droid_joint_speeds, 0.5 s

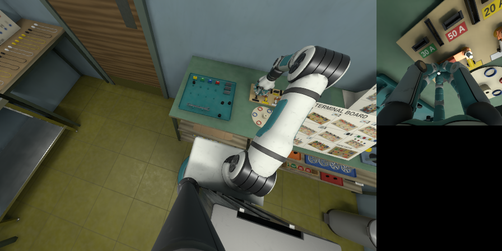R joints 12 54 79 0 48 165, 678 -134 46, -1 0 -100, -100 -4 1, 8, tips 0 -13 146, 11 -4 146, 7 9 146, -7 9 146, -12 -4 145. Torso joints 698. Base. Camera -3 202 818, 35 10 -93, 28 -96 0

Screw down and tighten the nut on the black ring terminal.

[0.00, -0.02, 0.01, 0.00, 0.01, -1.36, 0.88, 0.000, -0.013, 0.001, 0.015, -0.007, 0.003, 0.009, 0.014, 0.002, -0.010, 0.014, 0.004, -0.013, -0.002, 0.001, 0.000, 0.000, 0.000, 0.000]
